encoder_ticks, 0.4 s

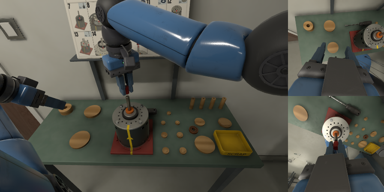R joints -46 37 64 0 -102 16, 472 196 1048, 0 0 -100, 51 -86 0, 17. L joints 48 4 103 33 -93 -64, 453 445 1026, 53 -22 -82, -39 -92 0, 66. Torso joints 844. Base. Camera 105 140 1314, 77 -1 -64, -5 -100 -5
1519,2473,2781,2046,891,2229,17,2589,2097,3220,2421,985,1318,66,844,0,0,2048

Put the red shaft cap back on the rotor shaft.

1520,2473,2776,2046,896,2229,0,2589,2097,3220,2421,985,1318,66,844,0,0,2048
